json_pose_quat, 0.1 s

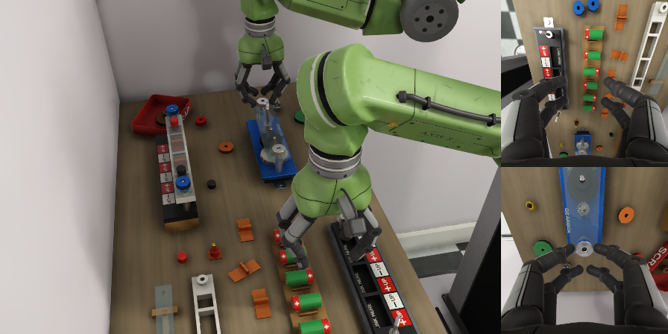R 425 -313 88, 0 0 -100, 100 -1 0, 27, tips 19 -21 146, 18 21 146, -18 10 143, -18 -10 143. L 427 165 150, 0 0 -100, 100 0 0, 55, tips 18 36 146, 18 -36 146, -18 -36 147, -18 36 146. Base. Camera 587 585 683, -11 -74 -66, -98 17 -3
{"right": {"position": [0.425, -0.313, 0.088], "rotation": [0.001, 0.709, 0.705, 0.001], "gripper": 0.027, "thumb": [0.019, -0.021, 0.146], "index": [0.018, 0.021, 0.146], "middle": [-0.018, 0.010, 0.143], "ring": [-0.018, -0.010, 0.143]}, "left": {"position": [0.427, 0.165, 0.150], "rotation": [0.002, -0.708, -0.707, 0.000], "gripper": 0.055, "thumb": [0.018, 0.036, 0.146], "index": [0.018, -0.036, 0.146], "middle": [-0.018, -0.036, 0.147], "ring": [-0.018, 0.036, 0.146]}, "base": [0.000, 0.000, 0.000]}

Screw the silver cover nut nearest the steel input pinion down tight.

{"right": {"position": [0.433, -0.311, 0.088], "rotation": [0.000, 0.526, 0.851, 0.001], "gripper": 0.028, "thumb": [0.019, -0.022, 0.146], "index": [0.018, 0.022, 0.145], "middle": [-0.018, 0.019, 0.145], "ring": [-0.018, -0.019, 0.145]}, "left": {"position": [0.426, 0.165, 0.150], "rotation": [0.001, -0.708, -0.707, 0.000], "gripper": 0.056, "thumb": [0.018, 0.035, 0.146]}}
